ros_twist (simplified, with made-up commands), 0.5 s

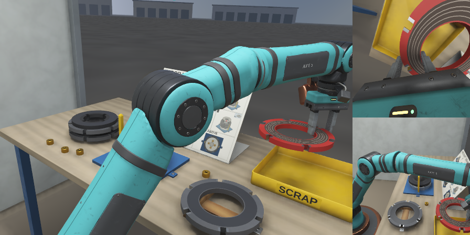R 698 -619 172, 0 -1 -100, -35 94 -1, 48. Camera -147 -336 482, 92 18 -35, 21 -98 4

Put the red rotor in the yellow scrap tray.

twist: {linear: {x: 0.005, y: -0.089, z: -0.160}, angular: {x: 0.01, y: 0.00, z: 0.00}}
gripper: {position: 0.037}
